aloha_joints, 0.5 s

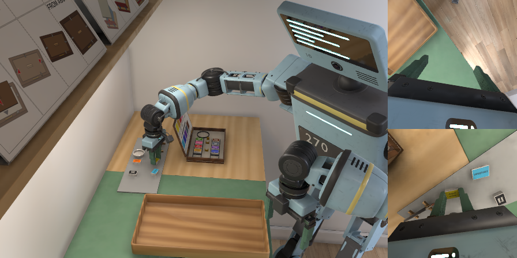R joints 75 72 -67 82 -99 81 -111, 453 -546 26, -2 -1 -100, 86 50 -3, 31. L joints 117 38 -85 103 -81 99 -114, 470 168 244, 0 0 -100, 0 100 0, 110. Torso joints 466. Base. Camera 1054 619 949, -48 -71 -51, -83 56 1
[2.049, 0.660, -1.475, 1.794, -1.412, 1.726, -1.988, 1.00, 1.317, 1.260, -1.172, 1.434, -1.727, 1.415, -1.945, 0.28, 0.466, 0.000, 0.000, 0.000]

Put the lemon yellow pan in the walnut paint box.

[2.049, 0.661, -1.475, 1.795, -1.412, 1.726, -1.988, 1.00, 1.403, 1.289, -1.113, 1.537, -1.709, 1.565, -1.724, 0.00, 0.466, 0.000, 0.000, 0.000]
